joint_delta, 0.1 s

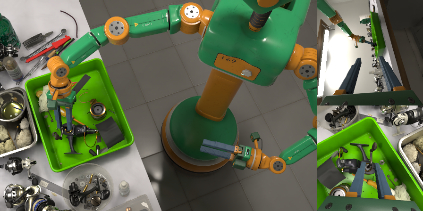R joints 83 62 -102 34 -53 60 -48, 454 -442 67, 43 16 -89, 20 -98 -8, 24. L joints 25 47 -55 90 -26 48 154, 344 7 108, 14 -99 -3, 5 4 -100, 48. Torso joints 735. Camera 765 -56 1261, -39 -10 -92, -39 92 6

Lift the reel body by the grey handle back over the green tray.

R542542490561468510530500 L500500500501500500500500
